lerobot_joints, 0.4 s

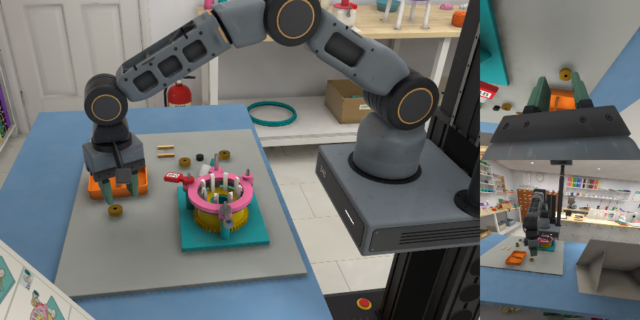R joints -6 49 70 0 62 -108, 628 61 70, -1 0 -100, 91 41 -1, 38. Torso joints 510. Base. Camera 529 799 573, -15 -84 -52, -99 16 3
{"j1.pos": -6.2, "j2.pos": 49.5, "j3.pos": 69.6, "j4.pos": -0.2, "j5.pos": 61.6, "j6.pos": -107.8, "grip.pos": 40, "t1.pos": 509.7, "forward.pos": 0.0, "left.pos": 0.0, "turn_left.pos": 0.0}

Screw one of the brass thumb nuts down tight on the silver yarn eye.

{"j1.pos": -5.3, "j2.pos": 53.5, "j3.pos": 65.1, "j4.pos": -0.3, "j5.pos": 61.8, "j6.pos": -110.2, "grip.pos": 40, "t1.pos": 509.7, "forward.pos": 0.0, "left.pos": 0.0, "turn_left.pos": 0.0}
